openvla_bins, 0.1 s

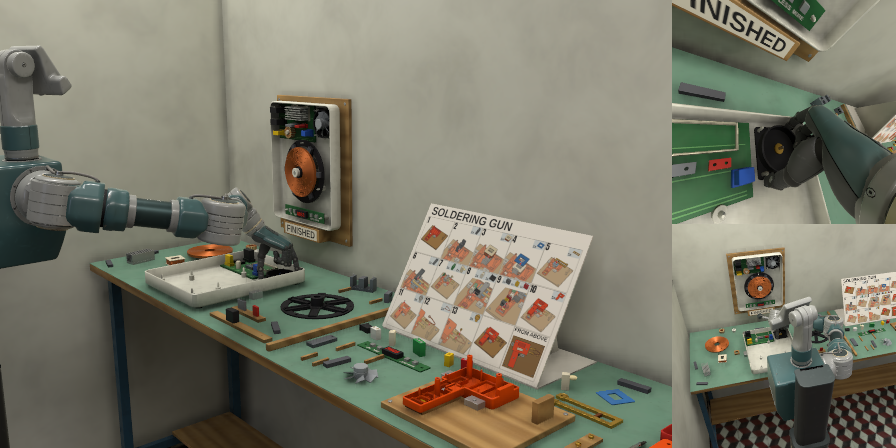R -152 131 2030, 4 98 21, 99 -7 9, 56, tips 15 -2 124, 15 95 126, 6 44 67, -10 41 59, -22 41 53. Base. Camera 605, -1 -98 -22

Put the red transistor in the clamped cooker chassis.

127 123 127 128 128 128 137 128 132 128 128 123 128 128 127 131 128 127 133 129 127 132 128 128 128
